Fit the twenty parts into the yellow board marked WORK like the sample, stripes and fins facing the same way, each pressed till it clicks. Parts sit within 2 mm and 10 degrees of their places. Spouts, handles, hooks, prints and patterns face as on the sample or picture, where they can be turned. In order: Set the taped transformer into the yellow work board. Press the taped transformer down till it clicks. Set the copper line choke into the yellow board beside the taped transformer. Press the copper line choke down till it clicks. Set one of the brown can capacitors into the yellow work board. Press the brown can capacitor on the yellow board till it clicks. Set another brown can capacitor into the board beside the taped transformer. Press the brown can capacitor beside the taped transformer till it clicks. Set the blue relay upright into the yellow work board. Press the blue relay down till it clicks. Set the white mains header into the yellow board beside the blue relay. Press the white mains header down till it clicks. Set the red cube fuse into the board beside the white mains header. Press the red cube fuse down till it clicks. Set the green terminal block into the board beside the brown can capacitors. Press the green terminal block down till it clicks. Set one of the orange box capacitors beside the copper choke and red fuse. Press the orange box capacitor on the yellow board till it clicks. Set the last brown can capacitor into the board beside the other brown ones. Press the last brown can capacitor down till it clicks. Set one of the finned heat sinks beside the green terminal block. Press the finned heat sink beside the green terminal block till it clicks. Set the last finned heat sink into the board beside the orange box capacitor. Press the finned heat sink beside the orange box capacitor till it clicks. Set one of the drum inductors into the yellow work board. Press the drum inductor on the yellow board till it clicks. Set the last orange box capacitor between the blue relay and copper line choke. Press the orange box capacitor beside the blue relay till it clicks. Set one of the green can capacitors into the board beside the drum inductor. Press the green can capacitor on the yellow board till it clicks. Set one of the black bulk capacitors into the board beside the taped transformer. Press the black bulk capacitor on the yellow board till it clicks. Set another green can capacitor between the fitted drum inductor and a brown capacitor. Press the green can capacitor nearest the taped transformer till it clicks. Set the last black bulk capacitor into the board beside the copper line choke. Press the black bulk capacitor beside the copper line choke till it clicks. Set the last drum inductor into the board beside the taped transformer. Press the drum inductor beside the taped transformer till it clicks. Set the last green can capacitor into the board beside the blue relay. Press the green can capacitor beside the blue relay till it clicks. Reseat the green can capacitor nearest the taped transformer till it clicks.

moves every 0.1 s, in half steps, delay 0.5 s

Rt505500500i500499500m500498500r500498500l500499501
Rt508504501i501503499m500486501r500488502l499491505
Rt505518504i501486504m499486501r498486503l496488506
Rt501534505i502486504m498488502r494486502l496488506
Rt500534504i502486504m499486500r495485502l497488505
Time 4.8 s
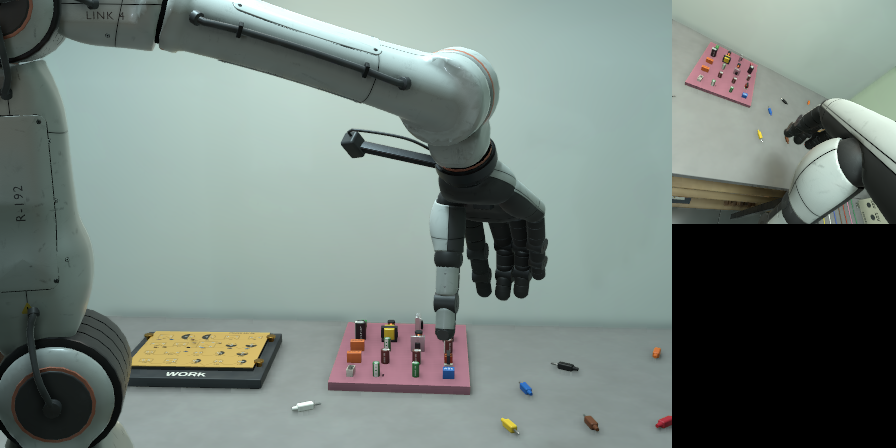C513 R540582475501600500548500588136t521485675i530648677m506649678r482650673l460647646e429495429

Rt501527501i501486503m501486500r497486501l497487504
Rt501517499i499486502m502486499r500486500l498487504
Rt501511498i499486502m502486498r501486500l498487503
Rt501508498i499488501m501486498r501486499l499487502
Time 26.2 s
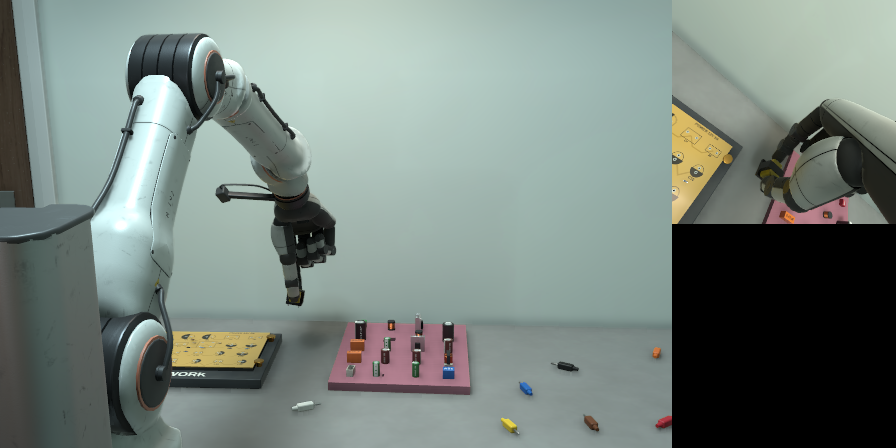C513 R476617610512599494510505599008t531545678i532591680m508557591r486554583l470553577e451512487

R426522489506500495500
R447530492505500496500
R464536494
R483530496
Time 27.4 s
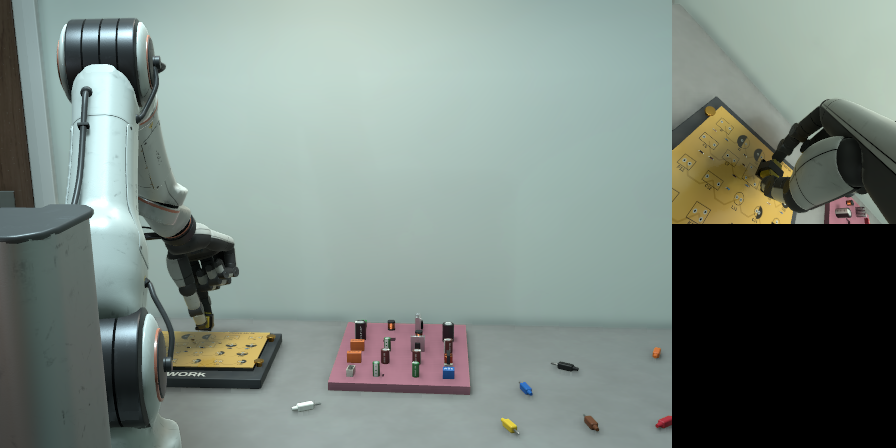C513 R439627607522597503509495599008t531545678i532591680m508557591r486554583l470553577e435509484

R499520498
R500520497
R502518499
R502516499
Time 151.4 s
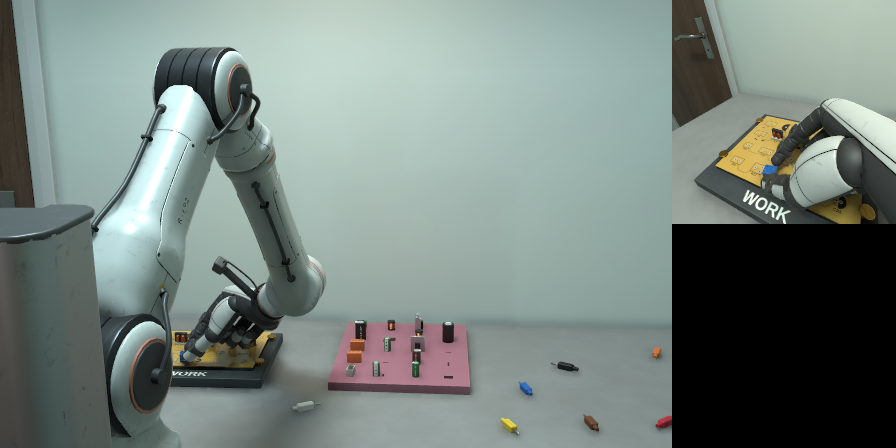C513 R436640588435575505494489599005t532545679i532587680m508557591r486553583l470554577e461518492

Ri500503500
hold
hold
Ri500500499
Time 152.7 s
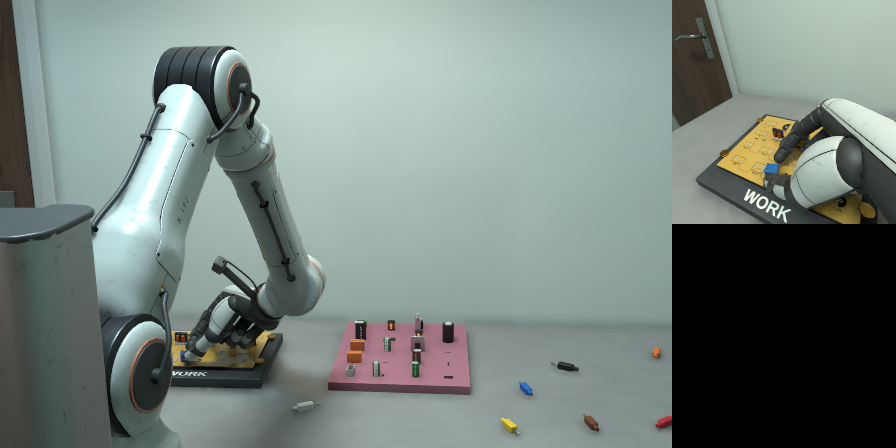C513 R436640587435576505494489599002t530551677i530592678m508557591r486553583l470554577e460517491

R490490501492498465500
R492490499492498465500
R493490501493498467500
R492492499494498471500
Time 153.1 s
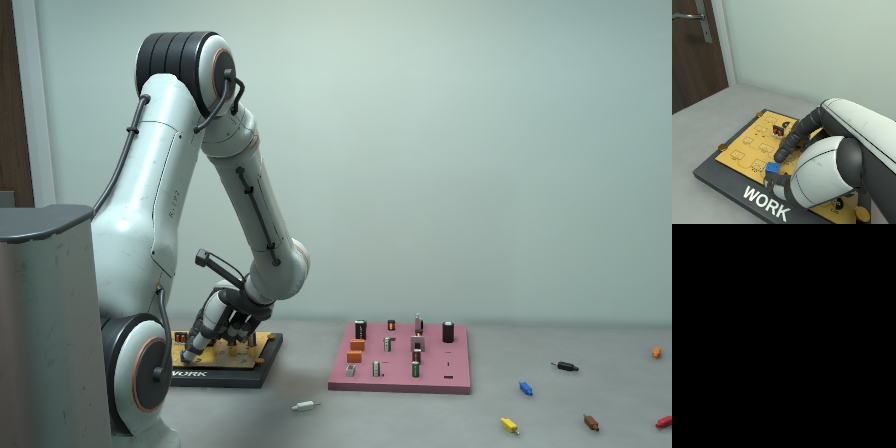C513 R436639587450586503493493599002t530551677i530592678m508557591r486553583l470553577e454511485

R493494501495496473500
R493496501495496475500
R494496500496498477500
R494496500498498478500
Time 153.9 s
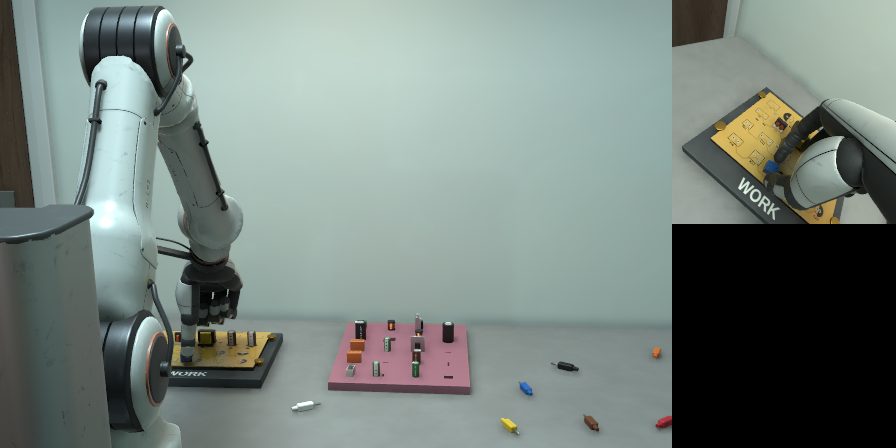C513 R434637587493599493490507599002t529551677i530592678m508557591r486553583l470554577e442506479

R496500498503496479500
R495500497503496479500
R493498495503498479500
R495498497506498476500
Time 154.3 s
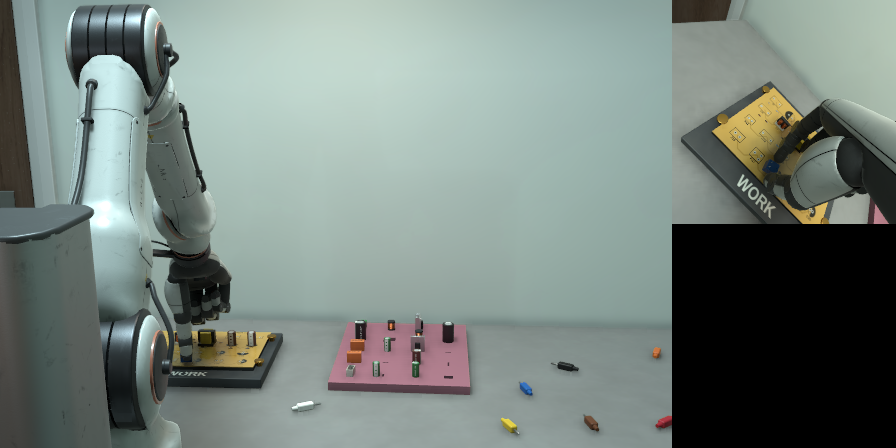C513 R434636587508599492489508599002t529551677i530592678m508557591r486553583l470554577e438506478

R495500497509496477500
R493500495509496474500
R493502495511496470500
R491502495513496468500
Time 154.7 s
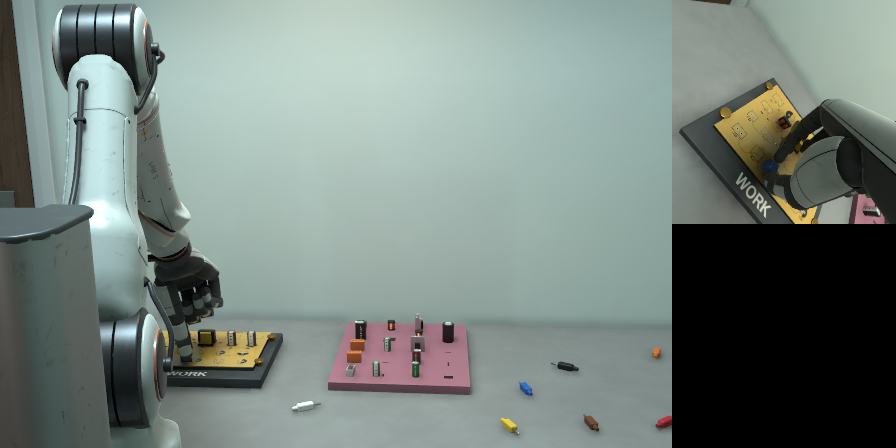C513 R433636587524597495488508599002t529551677i530592678m508557591r486553583l470554577e435506478

R491504495514498467500
R492504496513498466500
R492506496510498465500
R492506496509498467500
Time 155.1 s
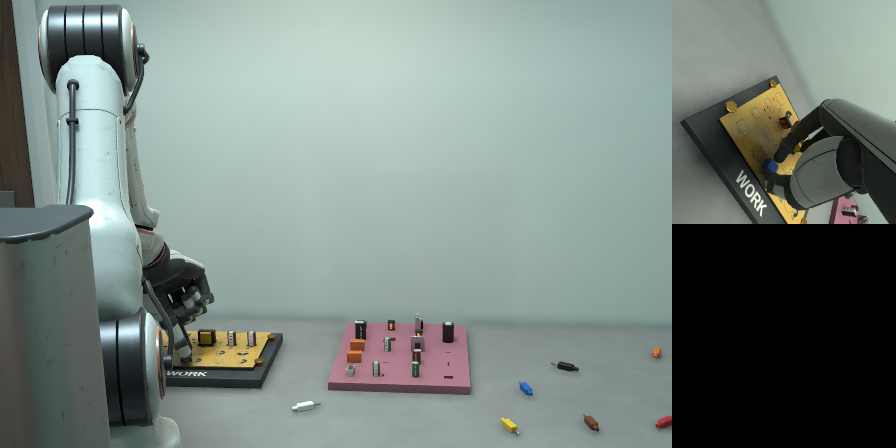C513 R432636587541591501488504599002t529551677i530592678m508557591r486553583l470554577e430506478

R495506497505498472500
R497504497503500482500
R500500497501500492500
hold
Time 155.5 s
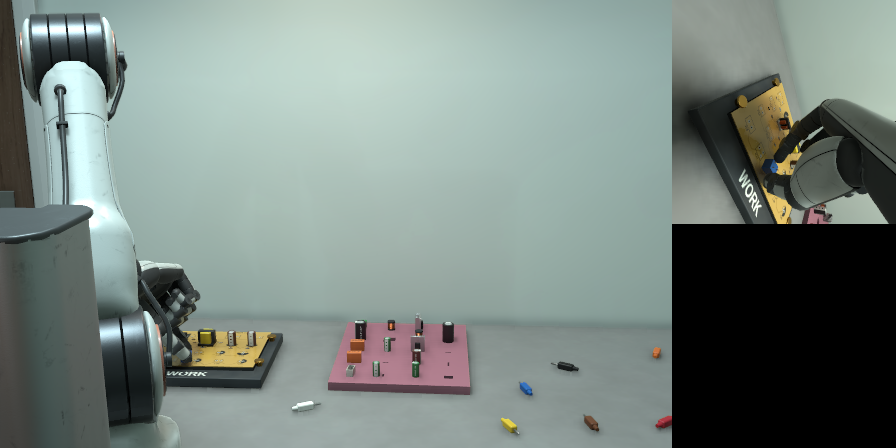C513 R431637587562578511486498599002t529551677i530592678m508557591r486553583l470554577e423510482

hold
R502502499
R500504503502500499500
R501504502
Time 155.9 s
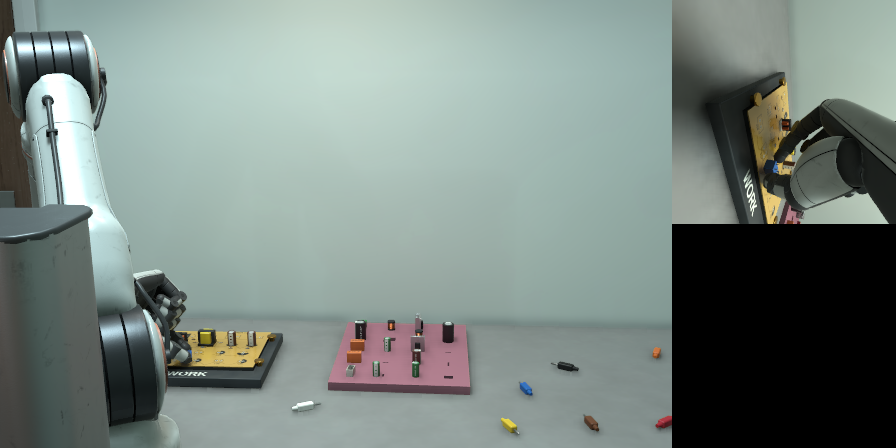C513 R430637587574566514485496599002t529551677i530592678m508557591r486553583l470554577e418513485

R502502499500500500500
R503500497
Rt501500500
Rt501501500
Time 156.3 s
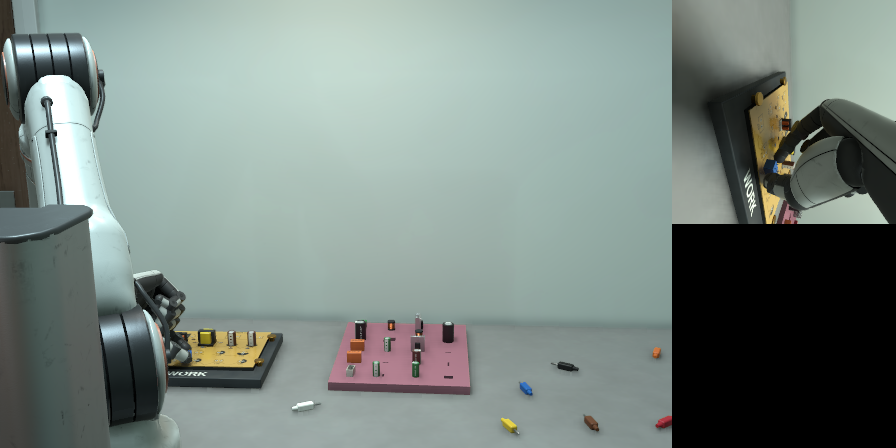C513 R430637587574566514485496599002t529551677i530592678m508557591r486553583l470554577e417514486

Rt501502500
Ri500496500
hold
Ri501496500
Rt501500499i500496500
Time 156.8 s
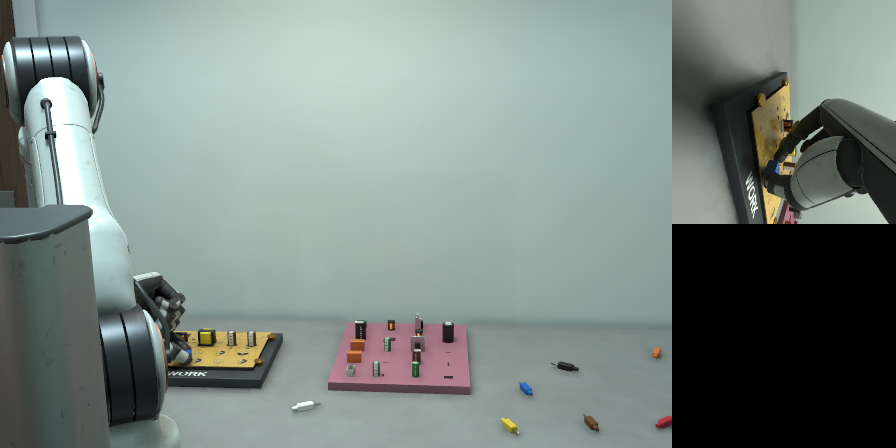C513 R430638588574565514485496599002t529552677i530592678m508557591r486553583l470554577e417514486

Rt501499499i501496500
Rt501498500
Ri501496500
Rt501500500
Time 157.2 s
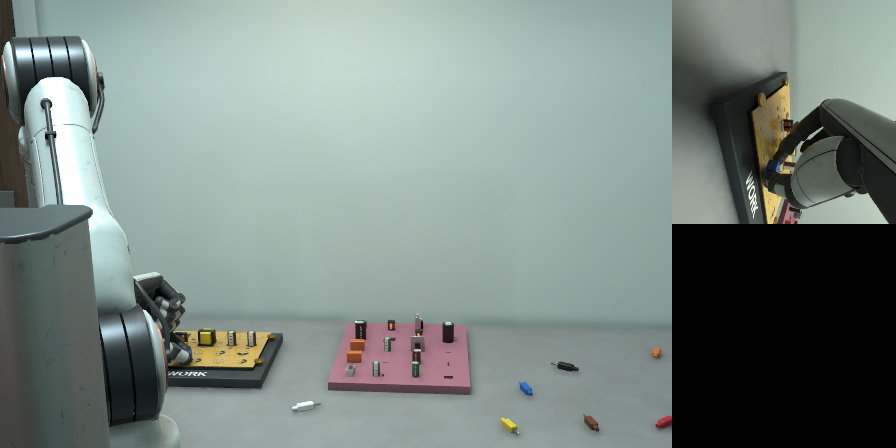C513 R430638588574565514485496599000t528553677i530589678m508557591r486553583l470554577e417514486

Rt501502500i500497500
Rt501504500
Rt502506500
Rt502507499
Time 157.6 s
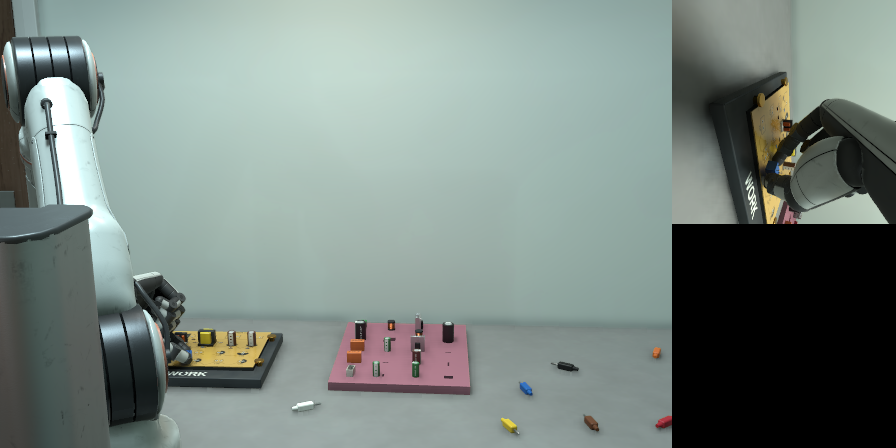C513 R430638588574565514485496599000t529550677i531586678m508557591r486553583l470554577e417514486

hold
Rt501504498
Rt501501499
R502496499t501498499
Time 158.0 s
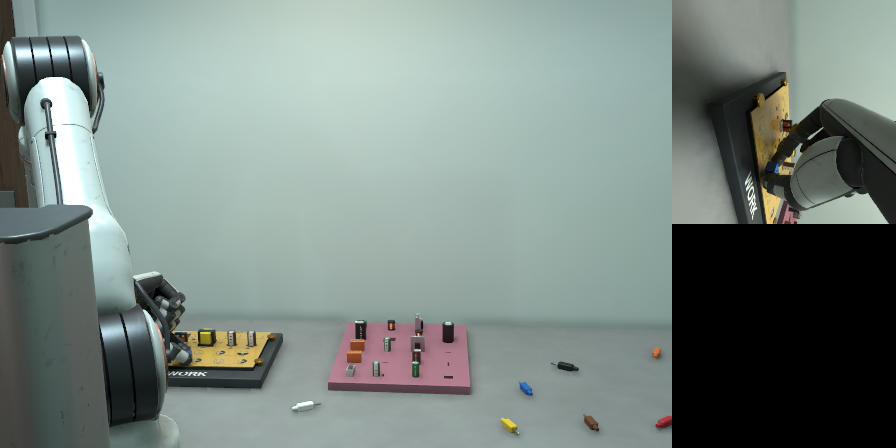C513 R430638588574565514485496599000t529551678i531585679m508557591r486553583l470554577e417514486

R503492497
R503486497t501498500
R502484499t501501500
Rt501504500i500497500
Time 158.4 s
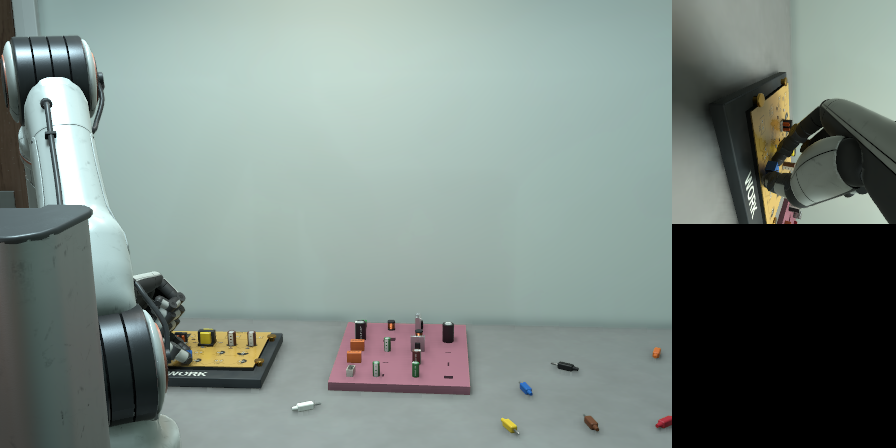C513 R430638588574565514485496599000t530552677i531586679m508557591r486553583l470554577e417514486

Rt502507499
Rt502509499
Rt502509498
Ri498493498
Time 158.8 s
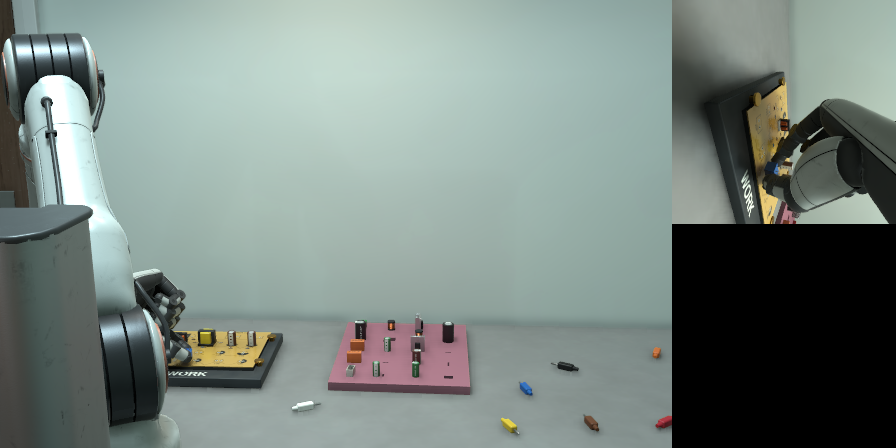C513 R430636588574565514485496599001t530548677i531584679m508557591r486553583l470554577e418513485

Rt501505498
Rt501501499
Rt500499500
Rt500498499
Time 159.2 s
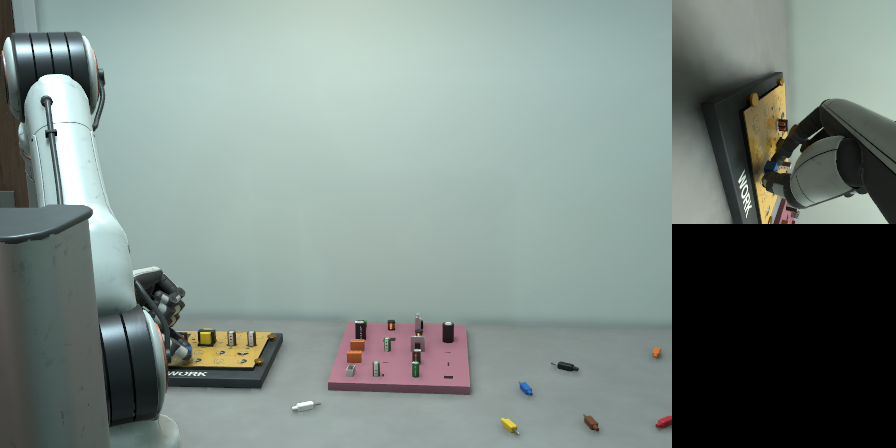C513 R430635588574565514485496599000t532552677i532586680m508557591r486553583l470554577e418513484

hold
hold
hold
hold
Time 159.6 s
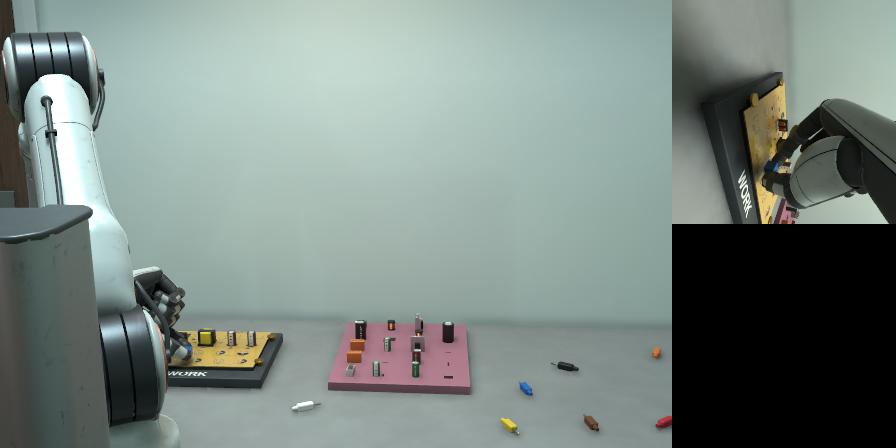C513 R430635588574565514485496599000t532550677i530584679m508557591r486553583l470554577e418513484

hold
R503496497498500507500
R506494498497500515500
R512490498495502525500
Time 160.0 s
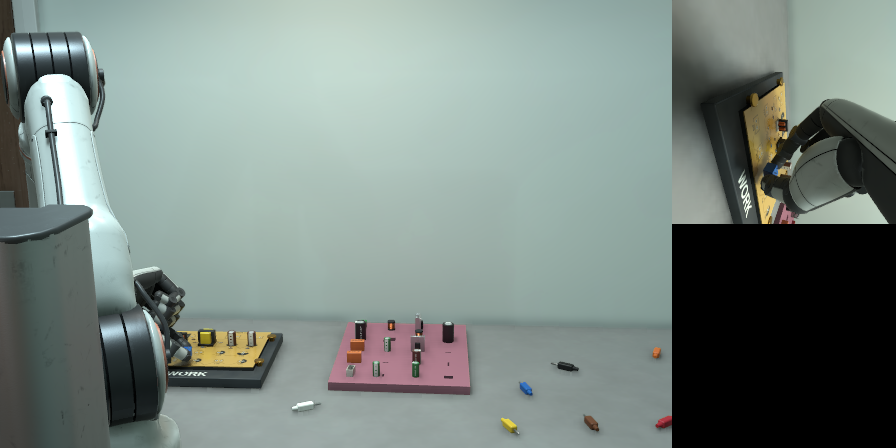C513 R430636588574565514485496599001t532547677i530581679m508557591r486553583l470554577e418513484

R513490500493500532500
R513488503490500535500
R511490501487502534500
R510492502487502534500
R510492502489504533500
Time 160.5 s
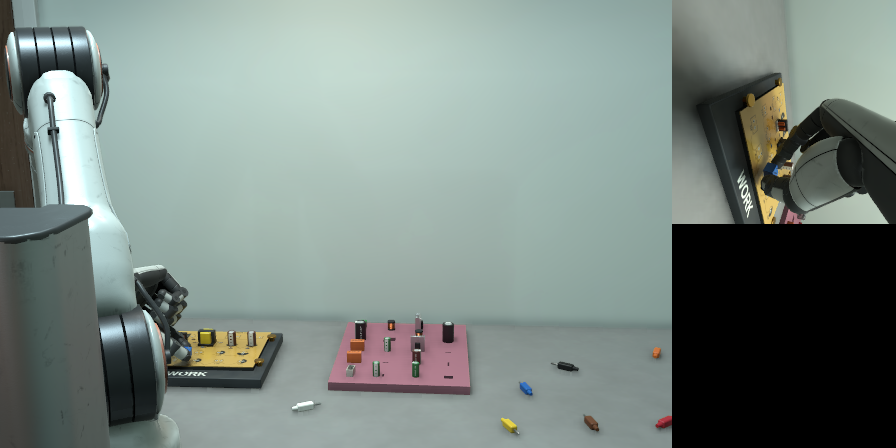C513 R431635588567573512485497599001t532547677i530581679m508557591r486553583l470554577e421510482

R511494501489504530500
R511496501491502526500
R510496502492502525500
R507498499494504524500
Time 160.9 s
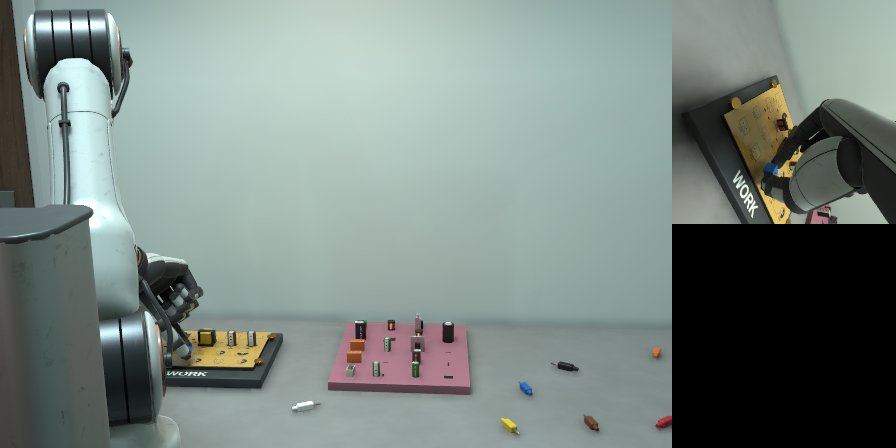C513 R432635588547588504486503599001t532547677i530581679m508557591r486553583l470554577e429506478

R507498499495504522500
R507498499495502522500
R507500499498502523500
R507500496498504523500
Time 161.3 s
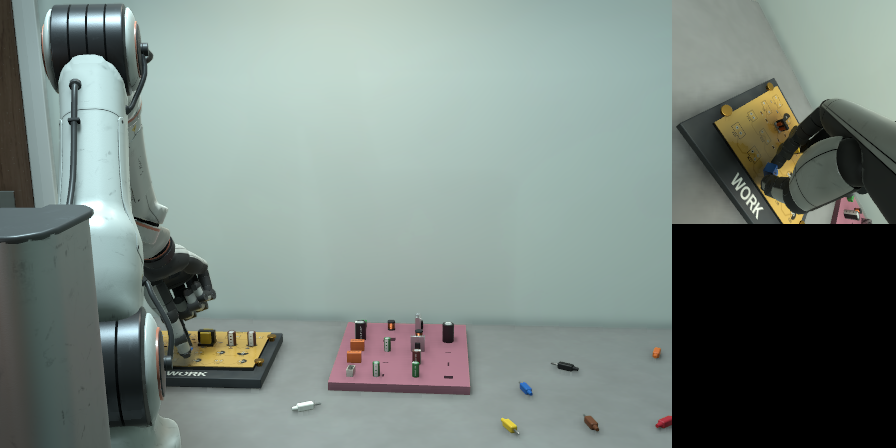C513 R433634588529596497487507599001t532547677i530581679m508557591r486553583l470554577e434506478

R507500496498504523500
R506500498501502523500
R506502498501502523500
R507502496502504524500
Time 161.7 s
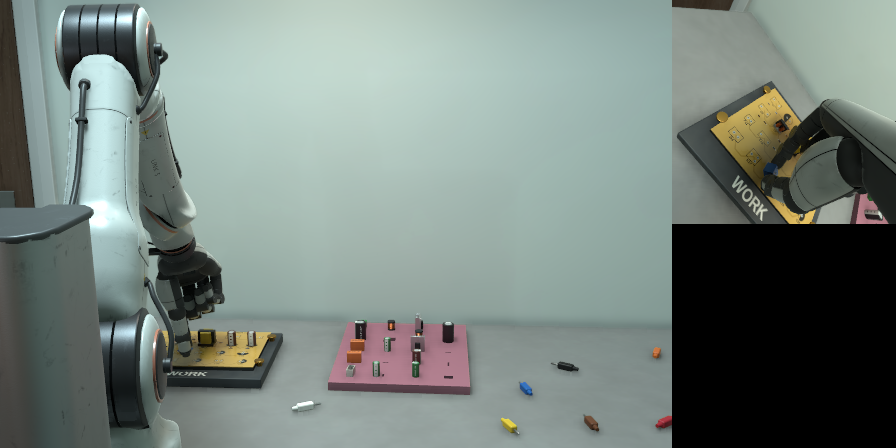C513 R433635589513599493487508599001t532547677i530581679m508557591r486553583l470554577e438506478

R507502496502504524500
R507502496505502527500
R509504498506502529500
R510506497509502532500
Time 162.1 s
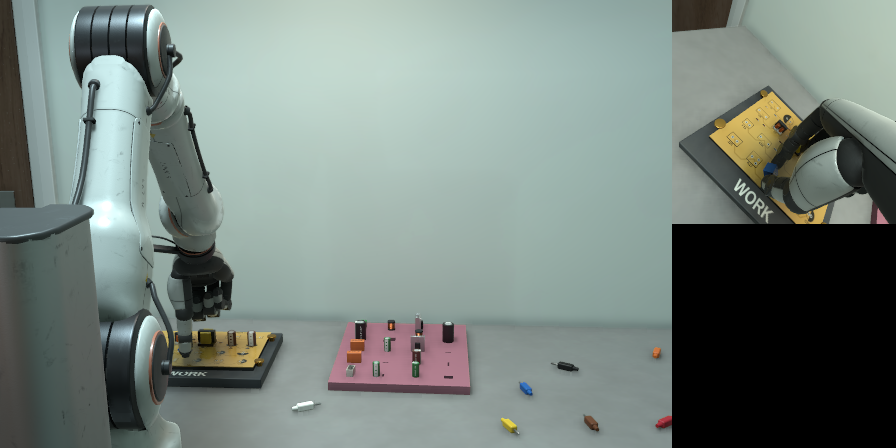C513 R434635588496600492488507599001t532547677i530581679m508557591r486553583l470554577e442506479

R509506498510502534500
R512508498508500535500
R510510497507500536500
R509510498507500536500
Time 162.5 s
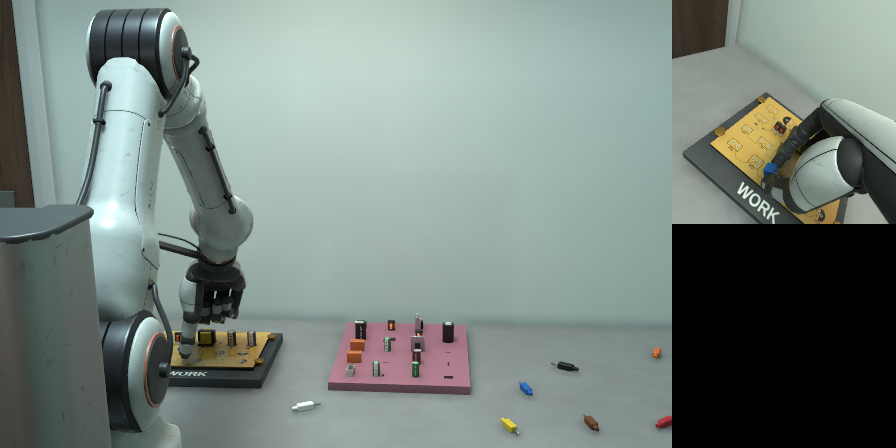C513 R435636588477597495489502599001t532547677i530581679m508557591r486553583l470554577e446508481

R509512498505500535500
R507510499503500529500
R504506499501498523500
hold
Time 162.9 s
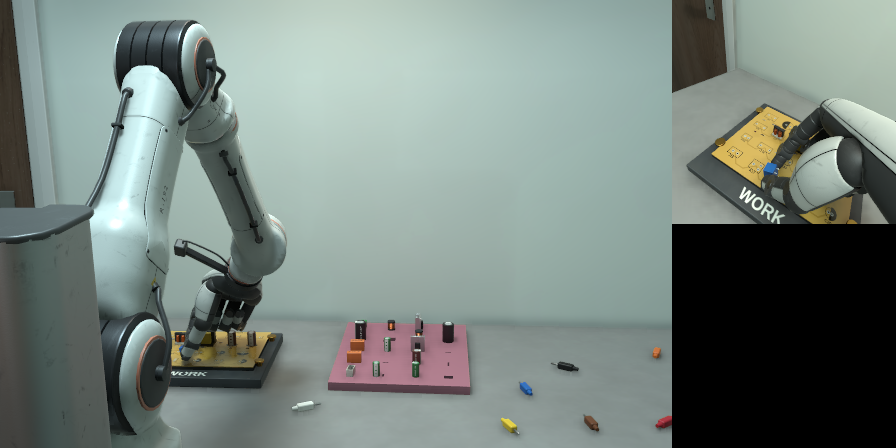C513 R435638588453589501490494599001t532547677i530581679m508557591r486553583l470554577e454512486

hold
hold
R500500497
R500500497
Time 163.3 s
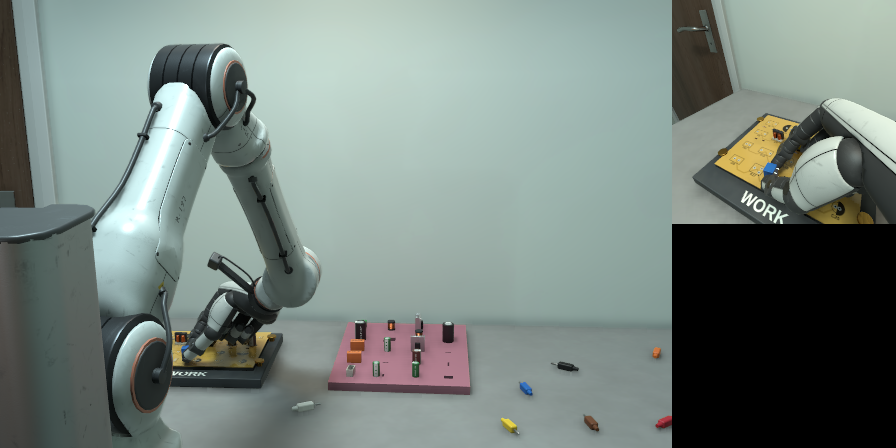C513 R436639589436577502491489599001t532547677i530581679m508557591r486553583l470554577e461519492

hold
R499500498
R499504498
R500506497
R502504499
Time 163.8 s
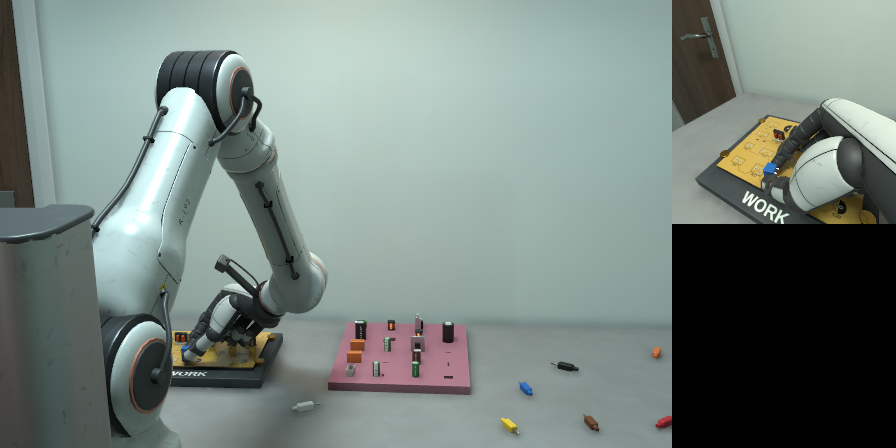C513 R436640589435576502491489599001t532547677i530581679m508557591r486553583l470554577e461519493

R500504497t494505501i499496499
Rt493503502i499495499
Rt493504501i499494498
Rt494507500
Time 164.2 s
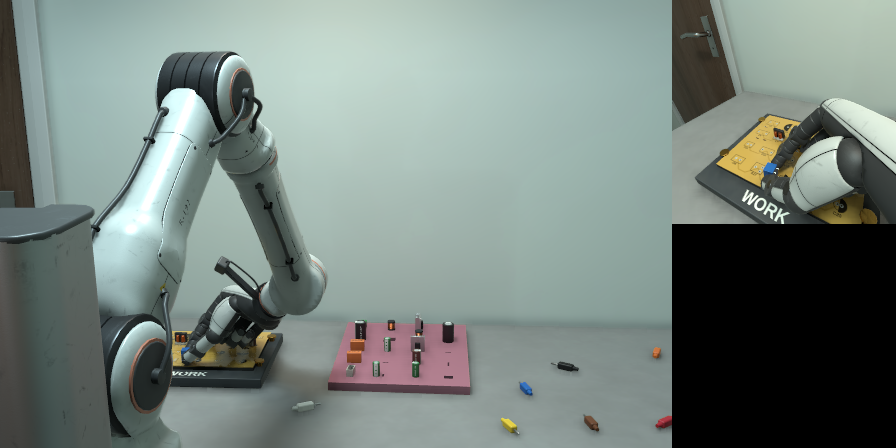C513 R436640589435576502491489599001t533547677i530581679m508557591r486553583l470554577e461520493

Rt494509498
Rt494506498
R499506498502500499500t493500499i500494498
R499502498510500499500t493497499
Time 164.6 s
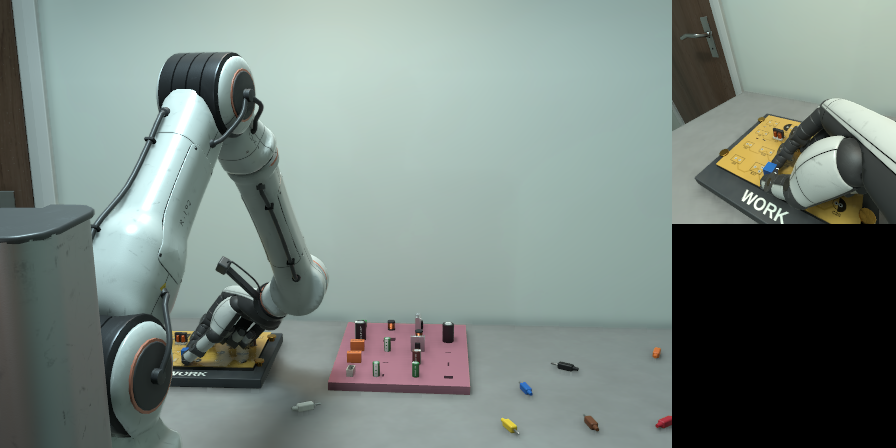C513 R436640589434575502491489599000t533548679i529582679m508557591r486553583l470554577e462520493

R499498496516500500500t494497499
R500498494513502500500t495500498
Rt496505498
Rt498510498i499495499
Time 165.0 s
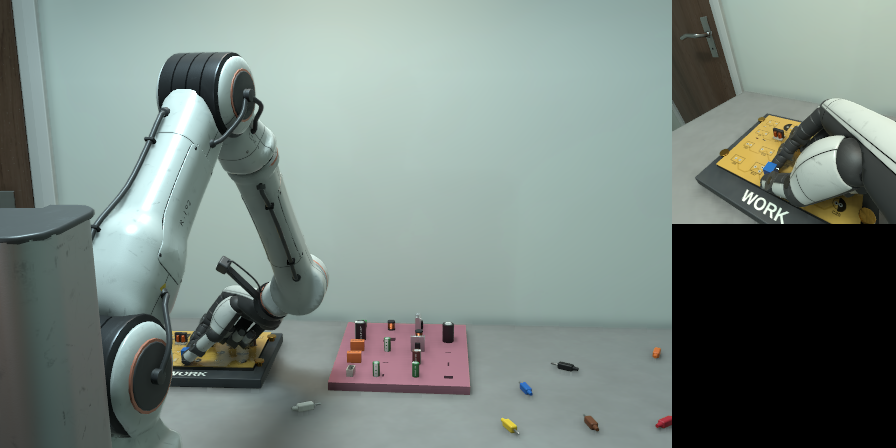C513 R436640589434575502491489599000t533548678i529581679m508557591r486553583l470554577e462520494

Rt500510499
Rt503507498i500504500
Rt503503498i500504500
Rt502498498
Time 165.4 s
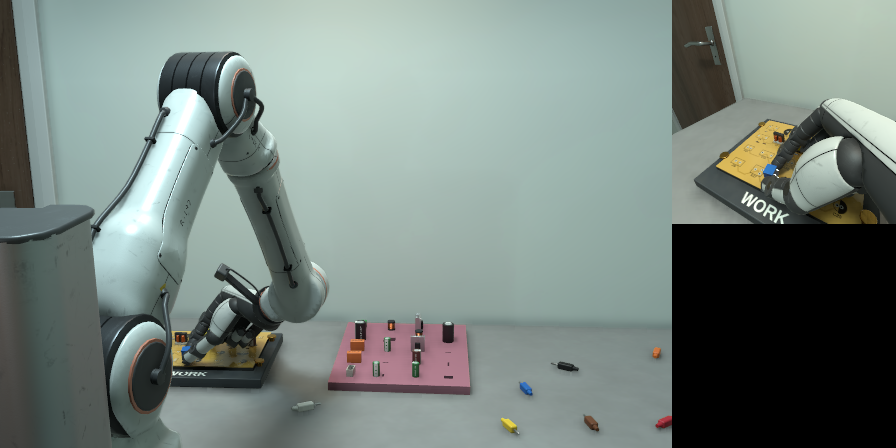C513 R436640589434575508492482598002t530545677i529579678m508557591r486553583l470554577e462520493

Rt501495499i501504500
Rt500491500
Rt499495502
Rt498498502i500500499
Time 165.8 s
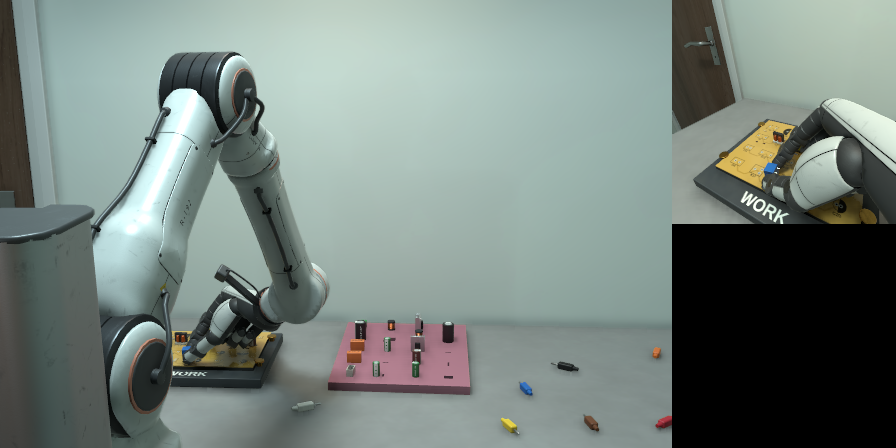C513 R436640589434575508492482598000t532550676i529585679m508557591r486553583l470554577e462520493

Rt497501501
Rt498502500
hold
Rt498502500
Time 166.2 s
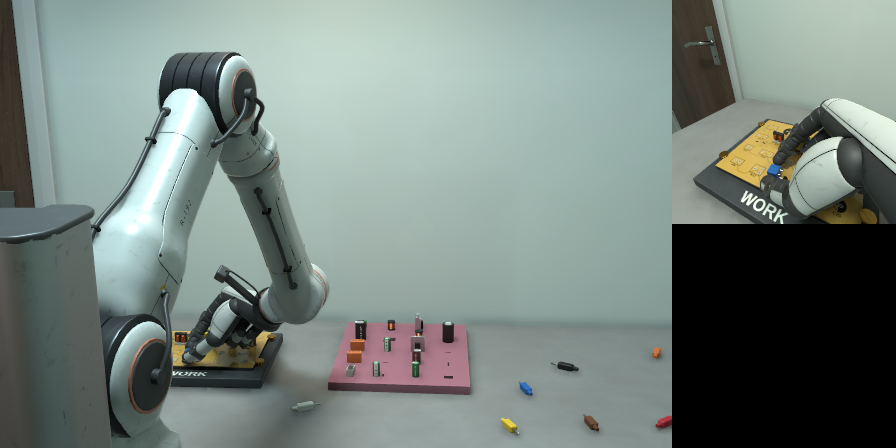C513 R436640589434575508492482598010t533542676i530588679m508557591r486553583l470554577e462520493

Rt498503500
Rt500504500
Rt499504499
R500494500t499505499
R499490498t501505498
R499488498500500494500t503505498
R497488500501502486500
R493490498498504478500t500498500
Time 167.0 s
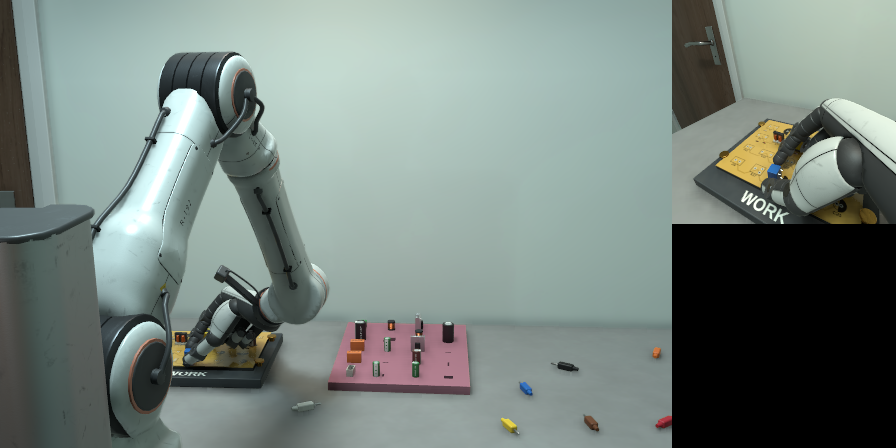C513 R436640588434575508492482598008t530543678i530587678m508557591r486553583l470554577e462520493

R492488496496506470500t498496501
R492488496493506467500
R493488498492506465500
R493490501490504466500
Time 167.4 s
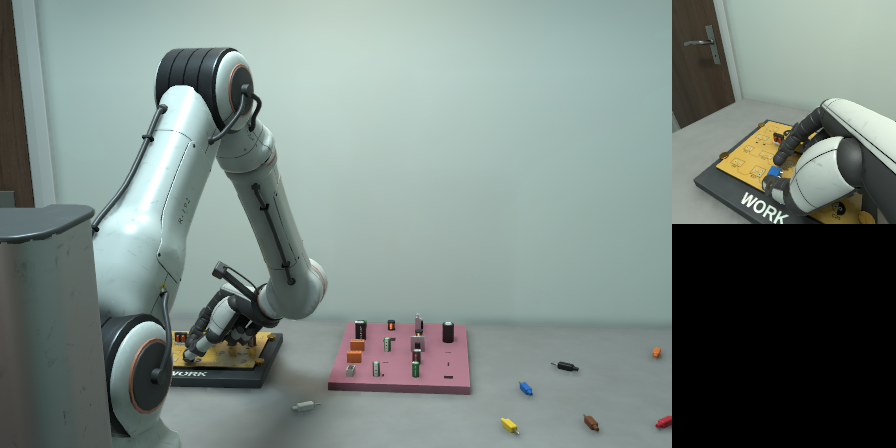C513 R436638589438578509491482598003t532548676i530587678m508557591r486553583l470554577e460517491

R492490499490504466500
R492490499491504468500
R492490499491502471500
R494494500492500475500
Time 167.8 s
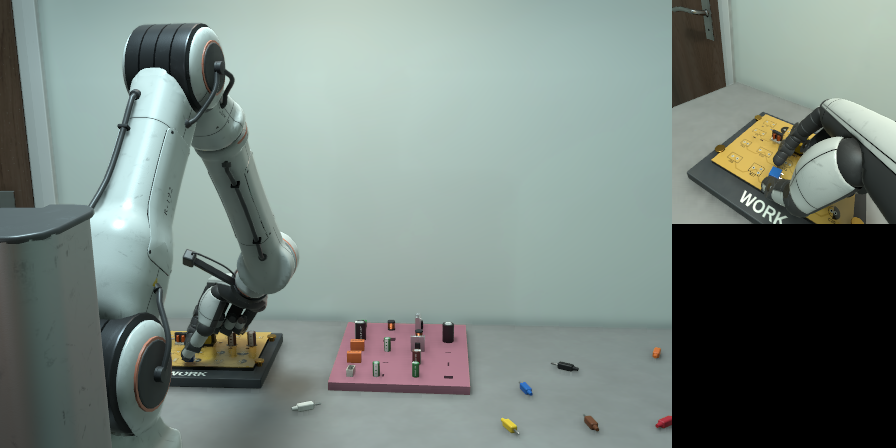C513 R435637588457590507493489599007t530544677i530587678m508557591r486553583l470554577e452510484

R496494501496500480500
R494494500496502483500
R496496498496502485500
R496498498496500485500
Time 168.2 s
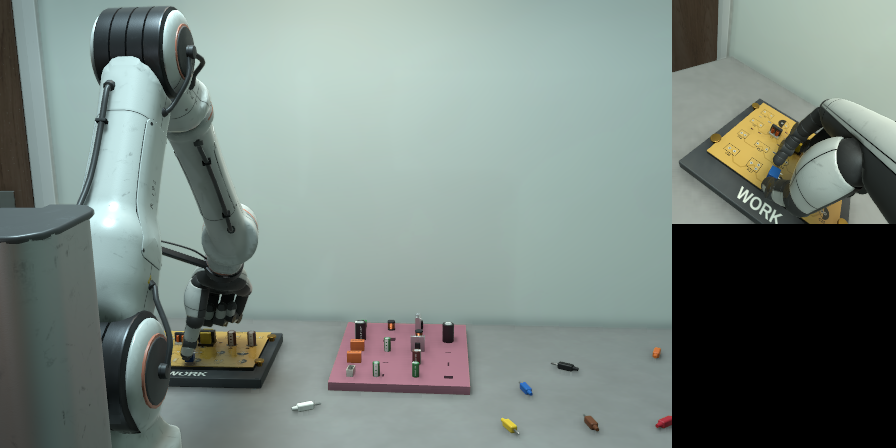C513 R435636588479598501494498600007t530544677i530587678m508557591r486553583l470554577e445506479

R497498497496500485500
R496498498498500486500
R496498498498500486500
R496498498498500486500
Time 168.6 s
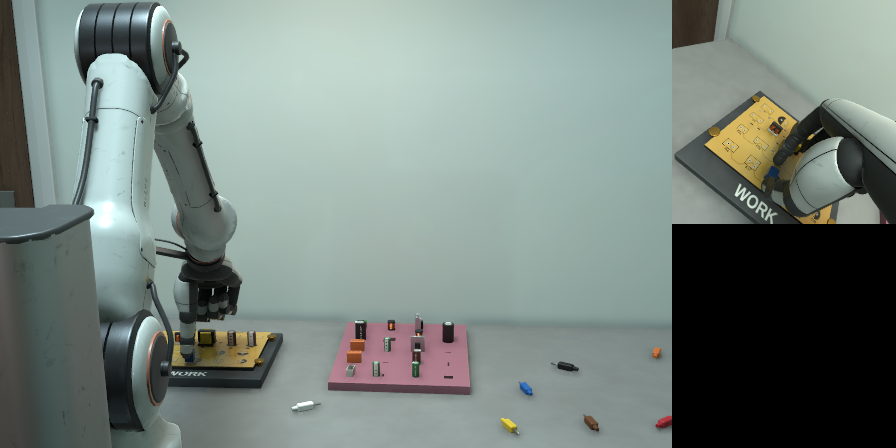C513 R434635589492600498495502600007t530544677i530588678m508557591r486553583l470554577e442505478

R499496498499500483500
R497498497500500482500
R496498498499500480500
R496498498500500479500
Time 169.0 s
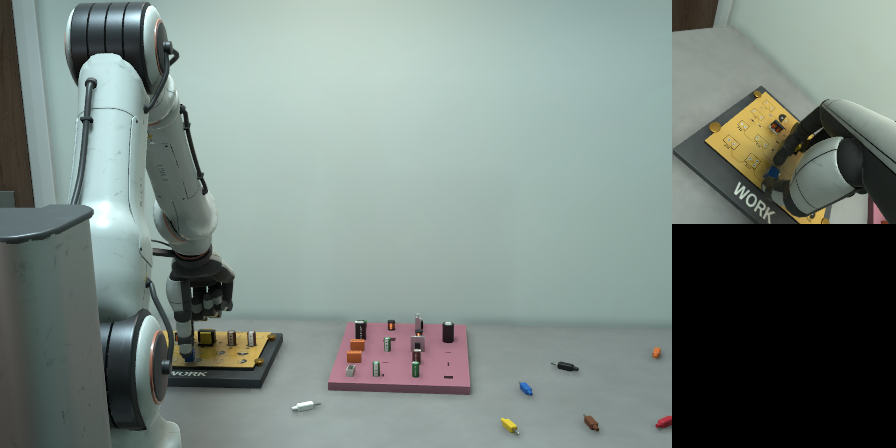C513 R434635589503600496495504600007t530544677i530588678m508557591r486553583l470554577e439505478

R496498498502500475500
R495500497502500472500
R490500498506500469500
R490500498506500466500
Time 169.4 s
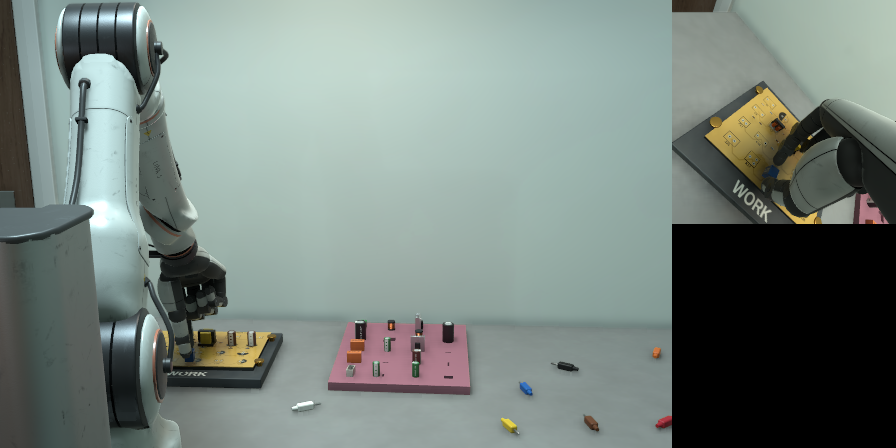C513 R433635588516599495496506600007t530544677i530588678m508557591r486553583l470554577e436505478

R492502496507500465500
R492504496507500465500
R492504496506500466500
R492506496506500466500
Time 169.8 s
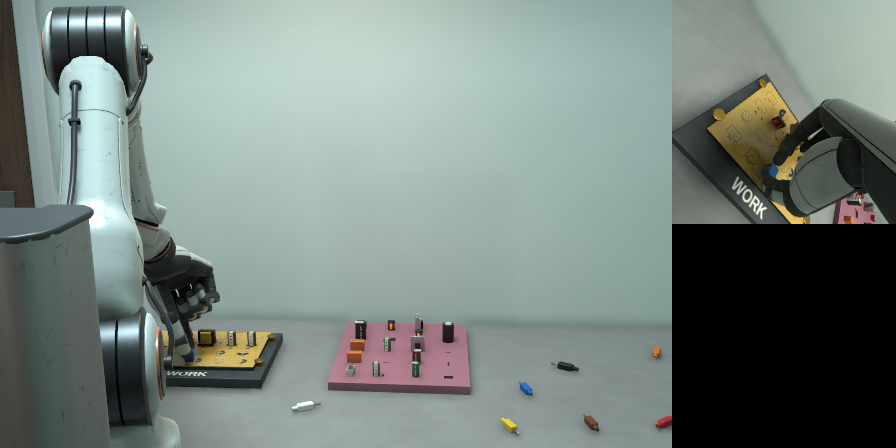C513 R433635588535594497497504600007t530544677i530588678m508557591r486553583l470554577e431506479

R493506498505502465500
R493508498502502465500
R493508498501502470500
R495506497499500477500
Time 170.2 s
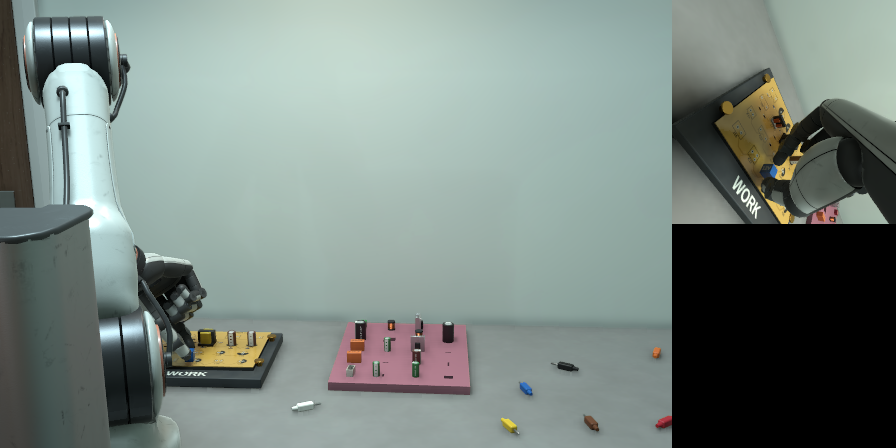C513 R432635589557582501498500600007t530544677i530588678m508557591r486553583l470554577e424510482

R499502496498500486500
R502500496
hold
hold
